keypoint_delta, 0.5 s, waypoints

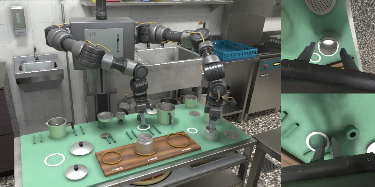R 31 692 1157, 13 99 -6, -4 7 100, 19. L 363 649 1055, -1 100 0, -20 0 -98, 69. Base. Camera 727, 1 41 91, 100 -3 0

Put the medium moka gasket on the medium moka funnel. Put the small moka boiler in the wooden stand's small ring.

R500508500500500500500500500 L500506500500500500500500500
